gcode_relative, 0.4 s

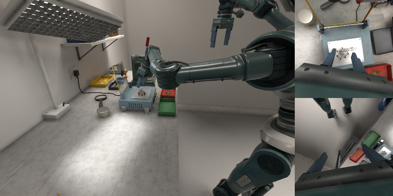R 352 13 365, 0 0 -100, 0 100 0, 110. L 612 343 145, 36 17 -92, 41 -91 -1, 48. Camera -116 803 476, 74 -51 -44, -58 -81 -3

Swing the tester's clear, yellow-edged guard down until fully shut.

T2 G91 G1 X11.6 Y10.7 Z23.7 A6.1 B2.3 C-9.4 S29.4
